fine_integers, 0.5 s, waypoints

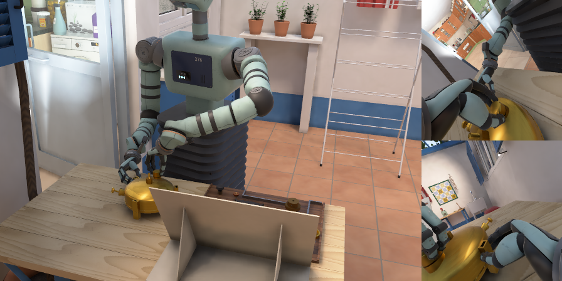R 470 -5 55, 37 86 -36, 92 -40 0, 14, tips 12 25 105, 17 51 105, 3 52 106. L 452 78 106, 0 0 -100, 14 99 0, 23, tips 13 -20 105, 20 -56 105, 5 -56 106. Base. Camera 1545 878 805, -81 -44 -39, -48 87 3
47042,-501,5452,-18202,-11970,-12461,1370,1240,2515,10457,1745,5120,10518,327,5170,10555,45216,7789,10633,-2276,-31313,67,2332,1306,-2023,10475,2000,-5633,10534,514,-5597,10584,0,0,0

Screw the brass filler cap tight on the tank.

47046,-481,5435,-18201,-11969,-12458,16,1357,4716,9658,1664,3763,10008,388,4381,10181,45128,7839,10605,-9567,-29880,75,577,1403,-3703,10004,1881,-4592,10259,518,-4733,10212,0,1,1
